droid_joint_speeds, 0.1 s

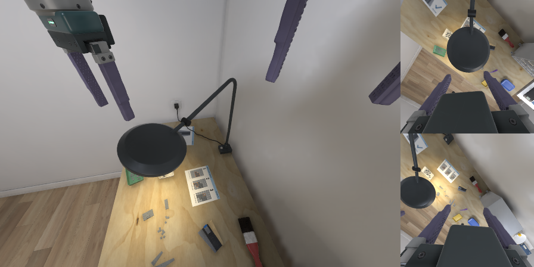R joints 93 3 -82 75 -89 99 -107, 348 17 1430, 0 0 -100, 0 -100 0, 80. L joints 36 78 -40 120 80 -92 38, 267 314 1340, 0 0 -100, 0 -100 0, 80. Torso joints 987. Camera 169 46 1478, 61 40 -68, 55 -84 0

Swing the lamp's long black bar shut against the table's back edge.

[-0.01, 0.00, 0.02, 0.00, -0.02, 0.01, 0.00, 0.00, 0.01, 0.00, -0.01, 0.00, 0.00, 0.01, 0.00, 0.00, -0.094]
